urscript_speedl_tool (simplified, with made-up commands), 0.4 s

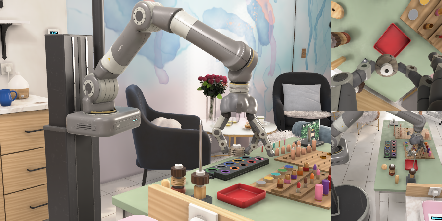R 224 321 1185, 0 100 1, 99 1 -16, 45, tips 0 -36 176, 30 100 174, 0 33 178, -30 101 174. Base. Camera 501, 0 17 99, 100 0 0

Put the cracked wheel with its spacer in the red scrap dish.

speedl(in_tool([0.047, 0.042, 0.206, -0.01, -0.02, 0.00]), a=5)
rq_move(204)
set_thumb([0.000, 0.000, 0.000])
set_index([0.000, 0.000, 0.000])
set_middle([0.000, 0.000, 0.000])
set_ring([0.000, 0.000, 0.000])
set_base([0.000, 0.000, 0.000])
